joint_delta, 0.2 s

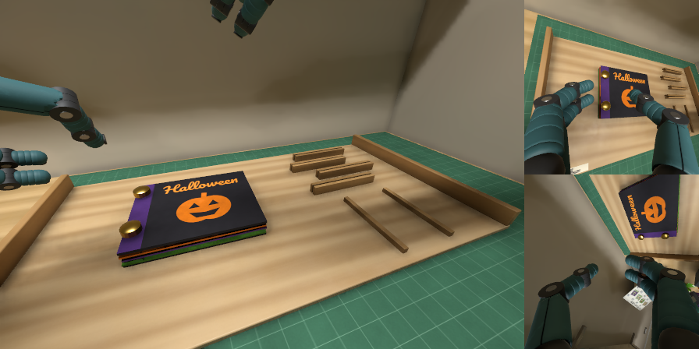R joints 104 77 -76 139 -118 60 119, 451 -94 289, 64 36 -68, -76 44 -48, 38, tips 0 -28 145, 12 27 146, -12 27 147. L joints 116 65 -120 139 -161 50 48, 449 103 156, 66 -34 -67, -9 -92 38, 50, tips 0 34 146, 12 -33 147, -12 -33 147. Torso joints 470. Base. Head -19 30. Camera 193 -29 245, 82 -28 -50, -32 -95 0

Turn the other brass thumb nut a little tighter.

done
